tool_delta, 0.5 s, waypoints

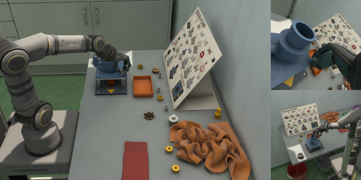R -66 712 999, 5 100 5, 85 -7 53, 7, tips 13 29 104, 18 50 105, 4 47 104. Base. Camera 809, -1 63 77, 100 1 0

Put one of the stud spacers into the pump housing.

R500500506501499500499t500500500i500500500m500500499
